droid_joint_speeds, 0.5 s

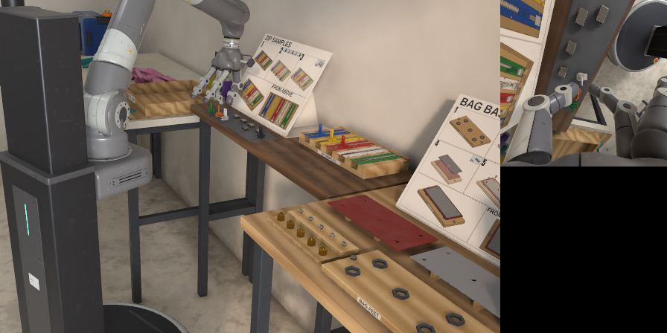R joints -24 32 -21 83 -13 88 156, 630 98 925, -10 0 -99, -99 1 10, 16, tips 0 -21 176, 30 125 157, 0 18 178, -30 125 157. Torso joints 620. Camera -727 -1152 1406, 72 59 -37, 65 -76 5

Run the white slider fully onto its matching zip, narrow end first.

[0.04, 0.05, 0.06, 0.07, 0.06, -0.17, 0.08, 0.93, 0.000, 0.009, 0.000, 0.000, 0.000, 0.000, 0.000, -0.011, 0.000, 0.000, 0.000, 0.000, 0.001]
